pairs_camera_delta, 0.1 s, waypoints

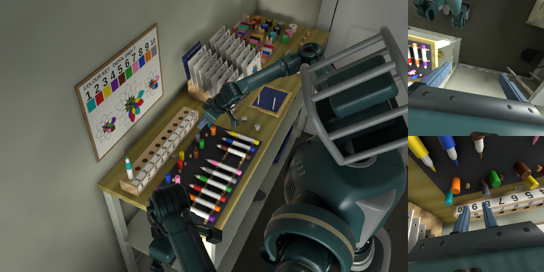R -4 -50 1404, -46 45 77, -46 61 -64, 28. L -61 269 813, 0 71 70, -47 62 -63, 110. Base. Camera 1022, 0 -71 -70

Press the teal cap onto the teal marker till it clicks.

R: position x=+23 y=-32 z=+33 rotation rx=+0.8 ry=-0.7 rz=+1.1 | L: position x=+0 y=+0 z=+0 | base forward=+0 left=+0 turn_left=+0.0
